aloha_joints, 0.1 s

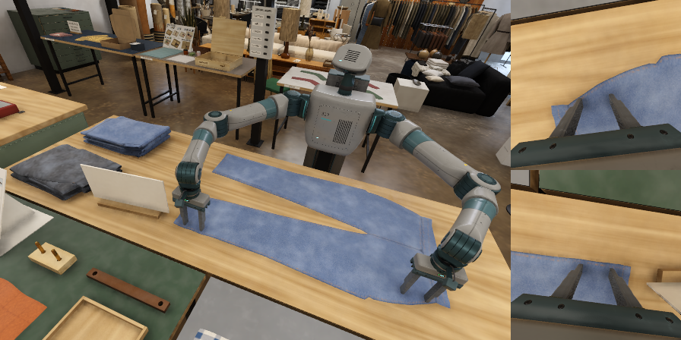R joints 86 40 -87 58 -93 88 -163, 753 -422 835, 1 0 -100, 0 -100 0, 63. L joints 83 45 -84 73 -95 90 -152, 711 392 835, 0 0 -100, 0 -100 0, 63. Torso joints 615. Base. Camera 1294 -27 1617, -76 -23 -61, -35 94 8
[1.456, 0.788, -1.459, 1.276, -1.661, 1.569, -2.658, 0.49, 1.494, 0.703, -1.512, 1.010, -1.632, 1.538, -2.837, 0.49, 0.615, 0.000, 0.000, 0.000]

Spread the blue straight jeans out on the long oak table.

[1.451, 0.773, -1.460, 1.283, -1.660, 1.569, -2.636, 0.48, 1.489, 0.694, -1.512, 1.022, -1.630, 1.536, -2.819, 0.48, 0.615, 0.000, 0.000, 0.000]
